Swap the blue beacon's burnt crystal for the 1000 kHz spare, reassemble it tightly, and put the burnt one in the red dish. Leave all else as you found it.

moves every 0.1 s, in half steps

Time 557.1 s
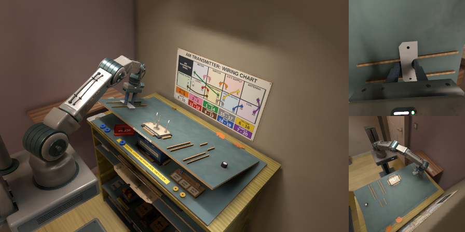C534 R442687555477595478428468438037e436603486

R511390510
R503374503
R498410499
R500464498
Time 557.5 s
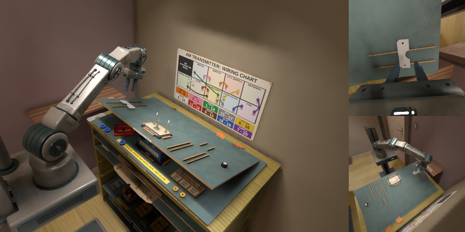C534 R443664556478595479428469438037e433598485

hold
hold
hold
hold
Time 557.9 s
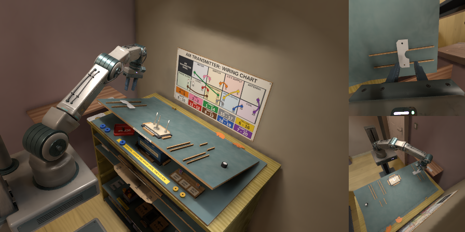C534 R443664556477595478428469438037e433598485

R500502500 B504500500
B516500500
B532500500
B547500500
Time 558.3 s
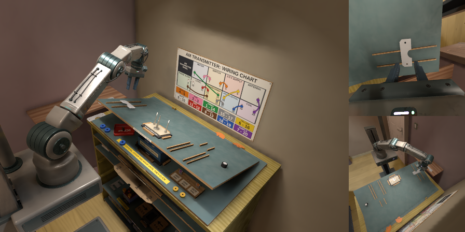C534 R447664560478595478428469438037e437598489

B555500500
B555500500
B547500500
B534500501
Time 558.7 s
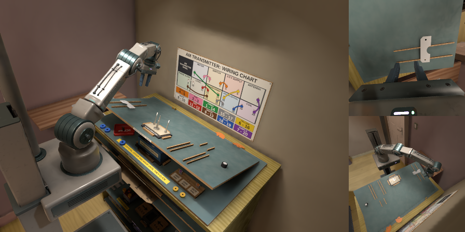C534 R464664575477595478428468439037e454598503

B517500501
hold
hold
hold
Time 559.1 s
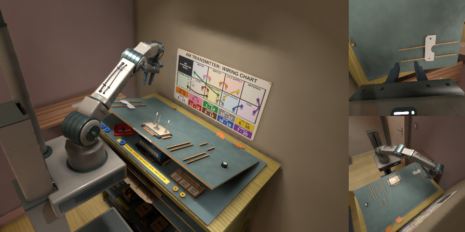C534 R467664578477595478428468438037e457598506

hold
hold
hold
hold
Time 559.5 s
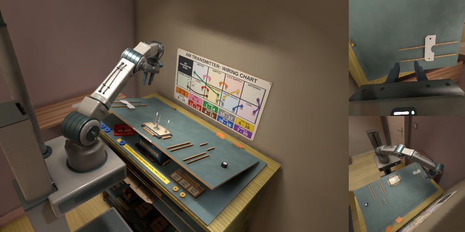C534 R467664578477595478428468438037e456598506

hold
hold
R498498499500498500500
R483498496501490498500
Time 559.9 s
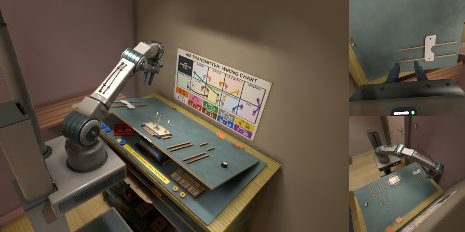C534 R467664578478595478428469438037e456598506

R461498493503478497500
R429498488507460494500
R400500485511444493500
R370500481513426493500
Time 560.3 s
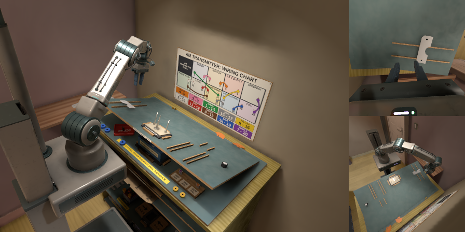C534 R451664575489597478451475417037e450588503

R353500477515416494500
R340500476518408496500e442442473
R334500475518406500500
R334500477519408504500
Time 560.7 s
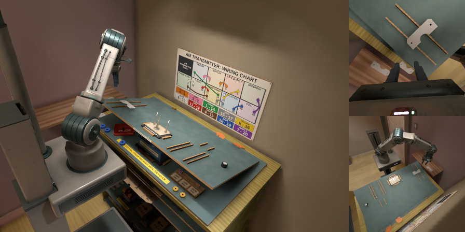C534 R417664571502599488513487402037e438576498

R341500480518412506500
R356500483514420507500
R377500484510432506500
R411500488508452506500e483500506
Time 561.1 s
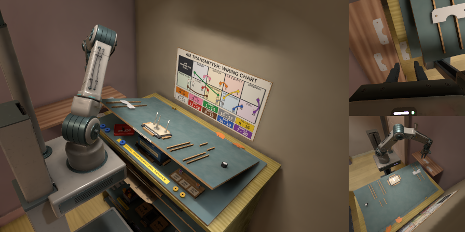C534 R389664567502600498562497422037e428572497

R442500491505468505500e495502505
R474512496503484503500
R489526498
R498546500
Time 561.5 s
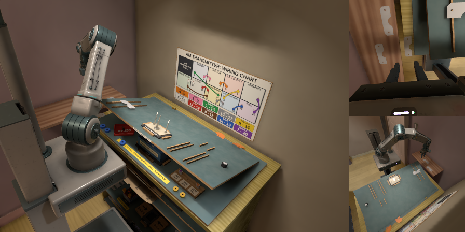C534 R384668567500600500570500428037e428573498

R502564501
R502584501
R500596500
R500604502
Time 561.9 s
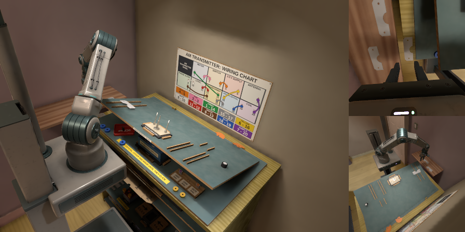C534 R384685567500600500570500428037e427579504

R502608500e497554540
R502606500
R502602500
R499588502
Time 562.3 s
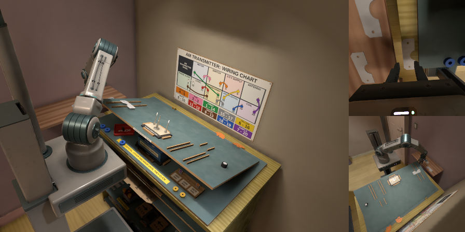C534 R384707567500600500570500428037e425590511

R500576502
R500556500
R500536498
R500516500
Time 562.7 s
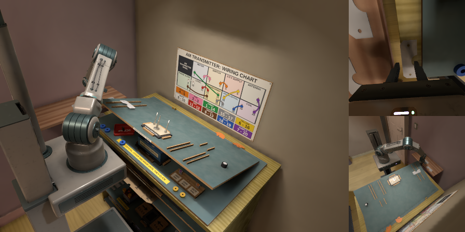C534 R384717567500600500570500428037e423598515

hold
hold
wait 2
R502506500500502500500
R504514501
